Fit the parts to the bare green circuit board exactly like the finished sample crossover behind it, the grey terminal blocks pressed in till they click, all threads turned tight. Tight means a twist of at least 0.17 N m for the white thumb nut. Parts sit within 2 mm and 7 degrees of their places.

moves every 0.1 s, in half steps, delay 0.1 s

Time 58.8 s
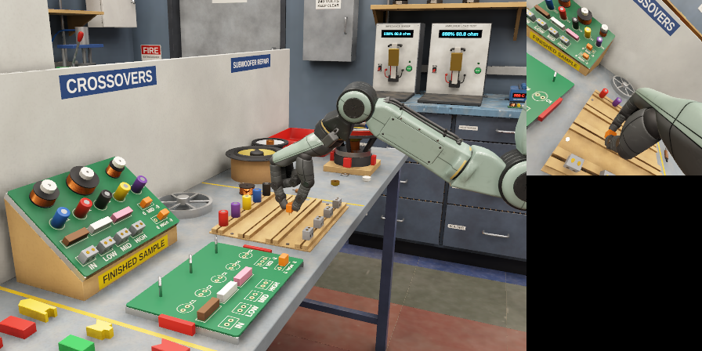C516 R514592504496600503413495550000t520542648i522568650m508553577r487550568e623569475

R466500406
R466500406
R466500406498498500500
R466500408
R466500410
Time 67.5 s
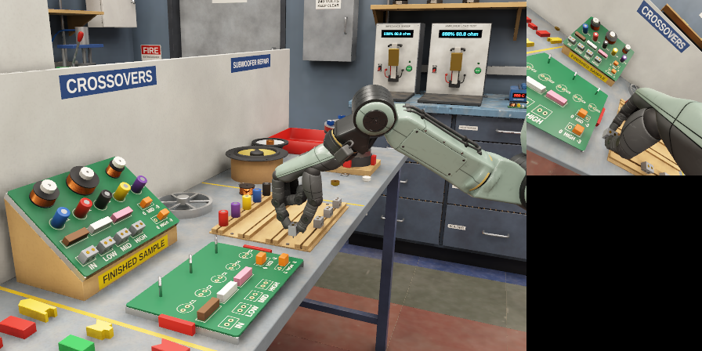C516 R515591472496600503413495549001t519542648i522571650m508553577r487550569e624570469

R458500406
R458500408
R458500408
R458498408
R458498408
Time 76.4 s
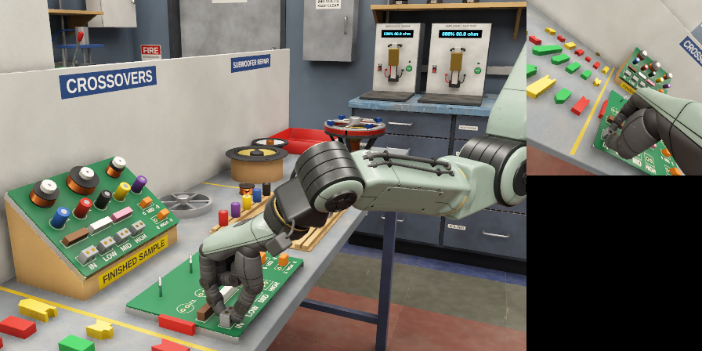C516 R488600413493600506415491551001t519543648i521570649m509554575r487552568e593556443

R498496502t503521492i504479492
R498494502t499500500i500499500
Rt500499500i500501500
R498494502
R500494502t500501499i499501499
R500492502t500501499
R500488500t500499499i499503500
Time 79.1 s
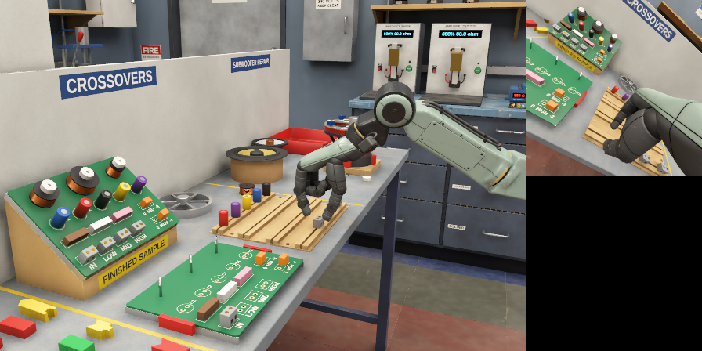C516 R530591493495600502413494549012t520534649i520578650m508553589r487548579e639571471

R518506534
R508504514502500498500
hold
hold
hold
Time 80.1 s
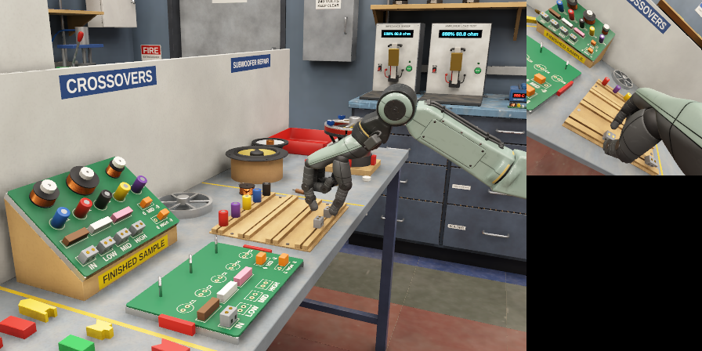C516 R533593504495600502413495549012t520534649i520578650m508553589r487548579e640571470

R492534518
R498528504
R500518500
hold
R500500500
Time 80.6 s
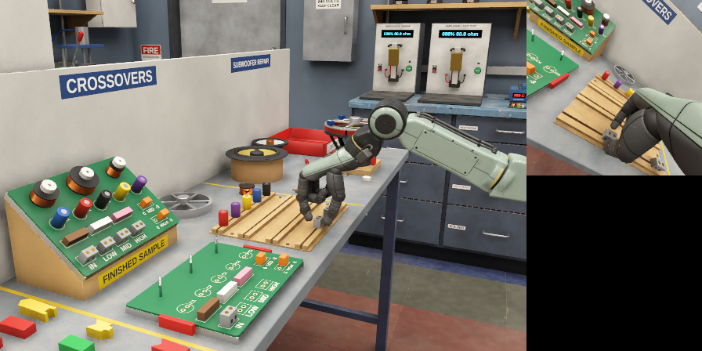C516 R531600508496600502413495549012t520534649i520578650m508553589r487548579e640571470

hold
Rt500502500i500498500
Rt500505500i501495500
Ri501495500
Rt500504500i501495500
Rt500504500i500495500
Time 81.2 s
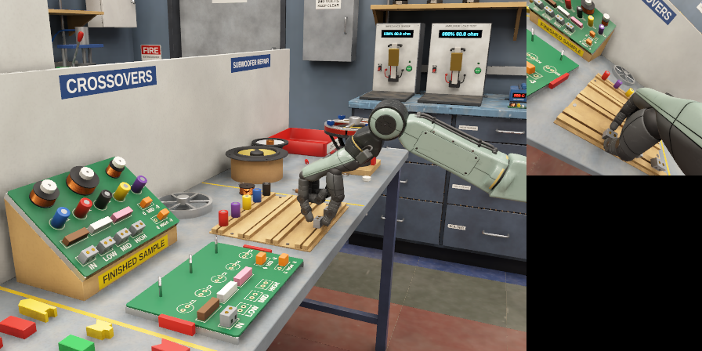C516 R531601508495600503413495549007t520538649i521574650m508553589r487548579e640571470

Rt500499500i500495500
Rt500501500i500499500
Rt500509497i501492497m500500499r500500499
Rt501518495i502486495m500500496r500500497
Rt502522493i503481493r500500496
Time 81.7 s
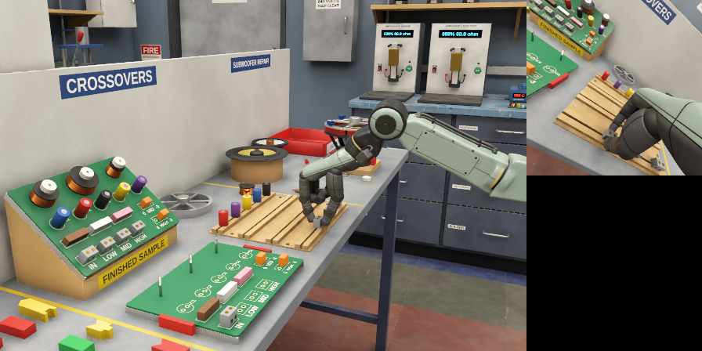C516 R531601508495600503413495549004t520539649i521570650m508553589r487548579e640571470

R500498500t502520493m500500496
R500486500t502520493i503480492m500500496r500500497
R498472498m500500496r500500497
R494458488m500500496r500500497
R488454472m500500496r500501497
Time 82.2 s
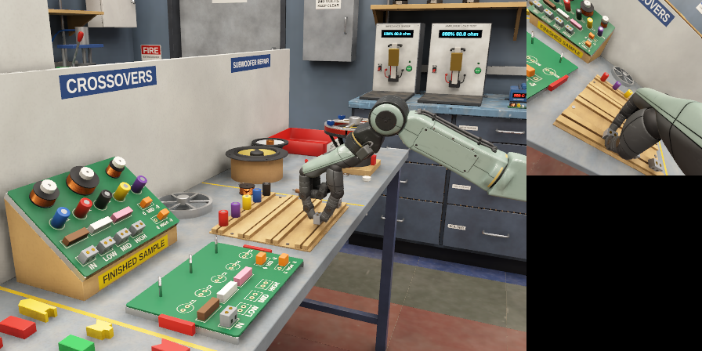C516 R531598508495600503413495549002t519541648i521570650m508553582r487548574e639571470

R476468444r500501497
R462488420m500500497r500501497
R456498406m500501497r500501497
R456500402
R456500402
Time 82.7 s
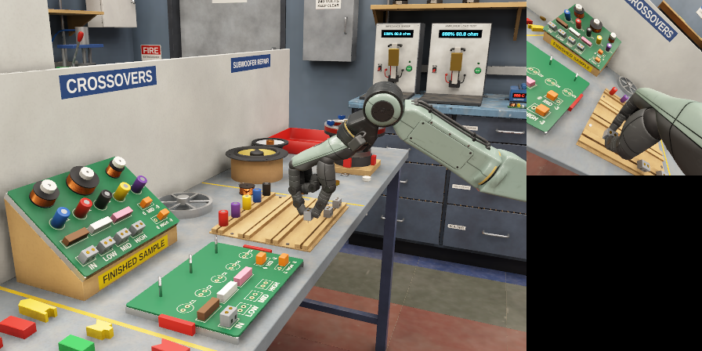C516 R523591491495600503413495549002t519541648i521570650m508554577r487550569e633570471

R456500402t503520494r499502499
R454500402
R454500402
R454500402
R456498402
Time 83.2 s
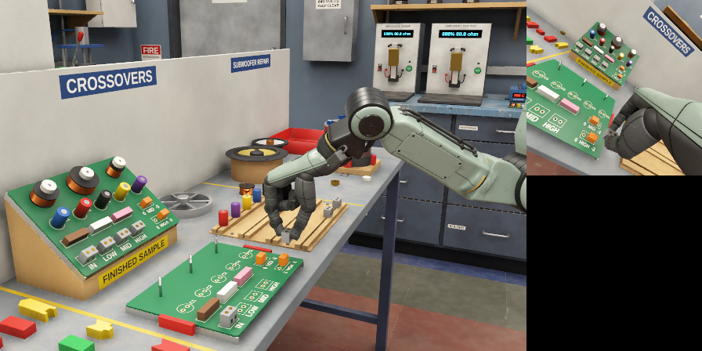C516 R511591464495600503413494549002t519541649i521570650m508554576r486552567e620569467

R456498404
R456498402
R456500402
R456502406
R464512420
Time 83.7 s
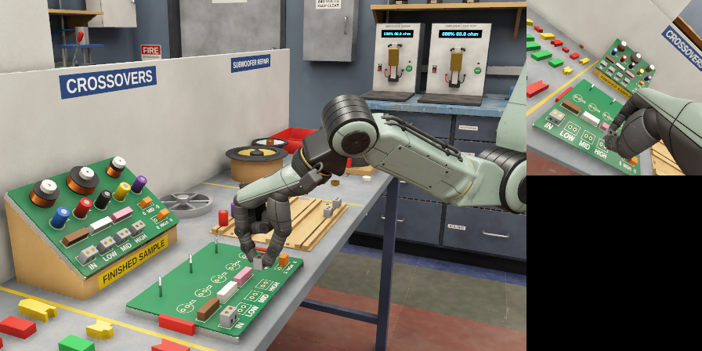C516 R499591437496600503413495549002t519541649i521570650m508554576r486552567e604563456

R474522440
R486528468
R496526490
R500518502
hold
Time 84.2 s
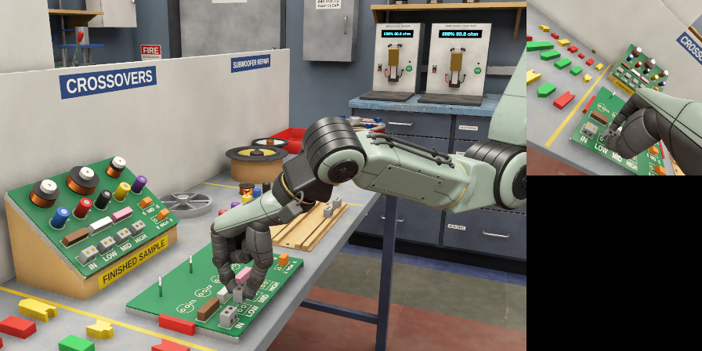C516 R492597423496600503413495549002t519541649i521570650m508554576r486552567e598560449

hold
hold
hold
R500500500500502502500
R502500498502504502500
R502504496
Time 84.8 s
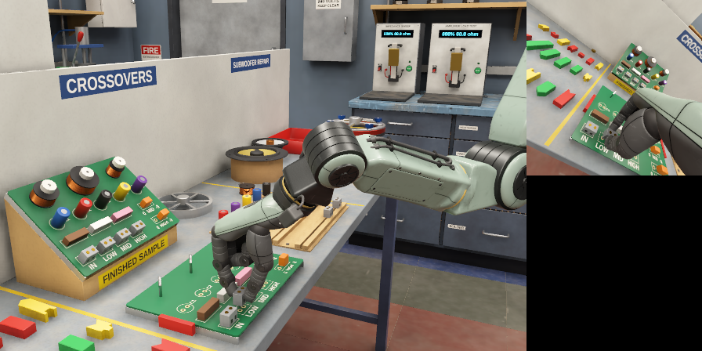C516 R492598423495600503413494550002t519541649i521570650m508554576r486552567e598560449

R500508498
R500510500
R500510500
R500508500
hold
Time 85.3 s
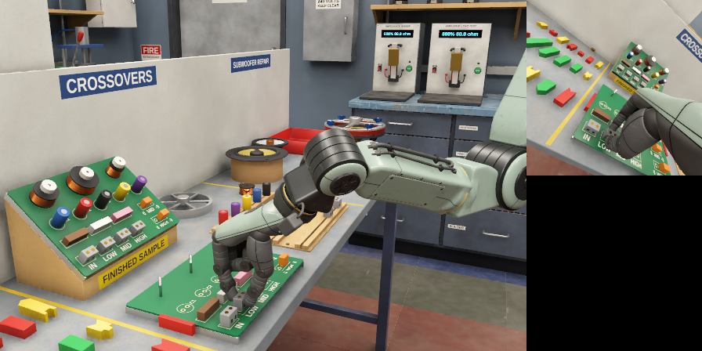C516 R492600423495600504414494550002t519541649i521569650m508554576r486552567e598560449

hold
R500508500t505531487i506471487r500499501
R500516500t507541480i508462479
R502522500i508461479
R500530502t507541480i508460478
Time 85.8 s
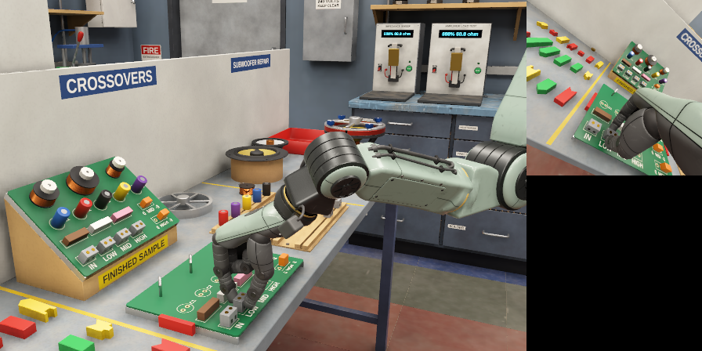C516 R492600422494600503414493551001t519542648i522569650m508554576r486551568e599560449

R500534502t506541480r500501499
R500534502i508460478
R498536502
R498534502
R498522502
R498512502
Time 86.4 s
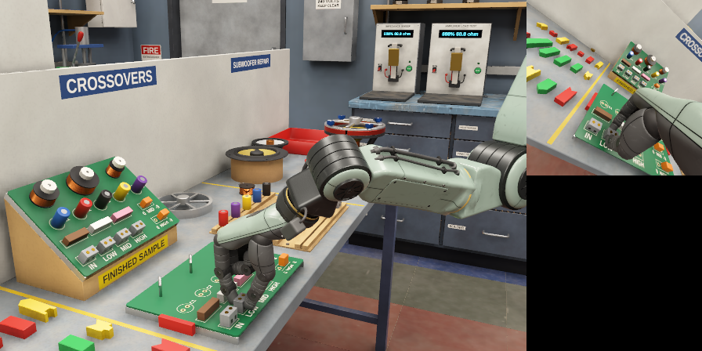C516 R493601422493600503414492551001t519542648i522569650m508554576r486552567e599560449

R498502502
R500496502
R500494500
hold
hold
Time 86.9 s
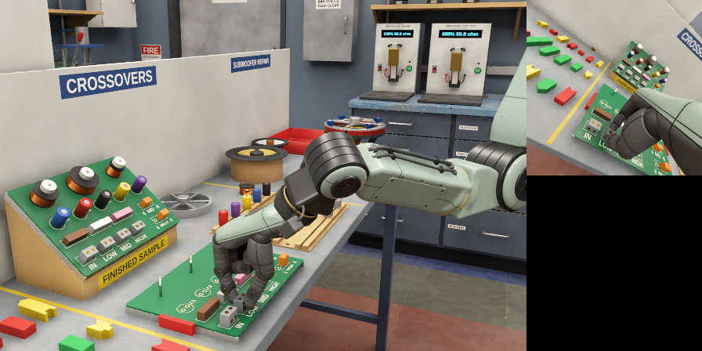C516 R493600423495600504414494551001t519542648i522569650m508554576r486552567e599560449

Rt503522492i504478491
R500494500t500501500i500499500
R500492500t500499500i499500500
Ri499501500
R500494500t500500499
R500496502i500501499
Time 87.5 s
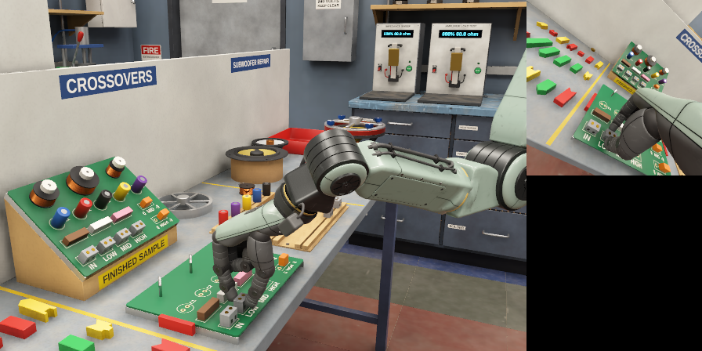C516 R492599423495600504414493551005t519538649i522571651m508554576r486552567e599560449

R500490502t500496499i499504499m500500501r500500501
R502480502t500499500i499503500m500500502r500498503
R506466510t500496500i499505500m500501504r500498505
R512458522i499504500m500498507r500499506
R526470548m500500505r501499507
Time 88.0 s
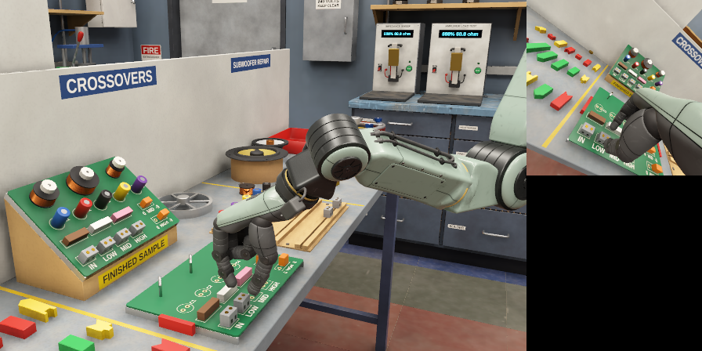C516 R493593424494600503414493550011t519535648i521576650m508555579r486550571e598560449

R538490574m500498507r501499506
R546500588m500499506r500498505
R548500594r500499503
R550500594m500500503
R548502592
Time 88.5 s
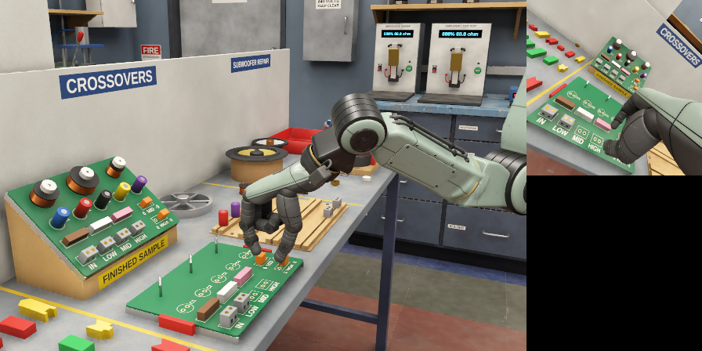C516 R504590446494600503414493550012t519534648i520578650m508552588r486548579e610566459

R548502592
R548500594
R548500594
R548500592500498498500
R548500592
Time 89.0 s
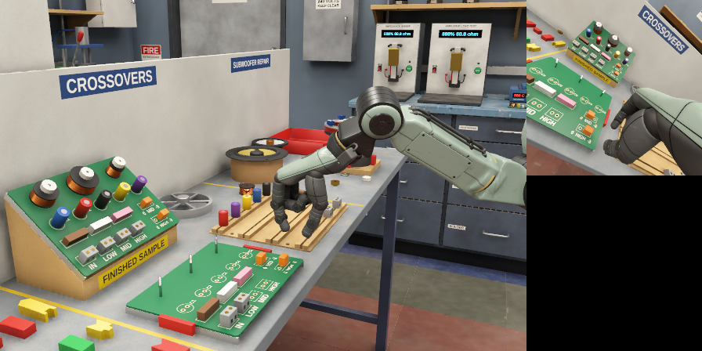C516 R518591471495600503414494550012t519534648i520578650m508552589r487548579e626570469

R548500592
R548500592
R548500594
R550500594
R548500592
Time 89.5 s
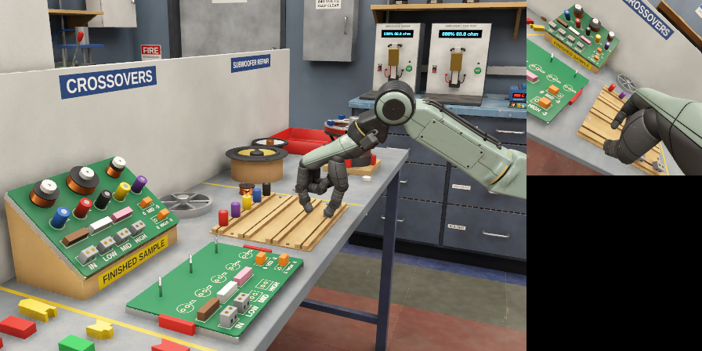C516 R531590497495600502413495549012t519534648i520578650m508552589r487548579e638571471

R544504584
R538506574
R526506552
R516506530
R508504514
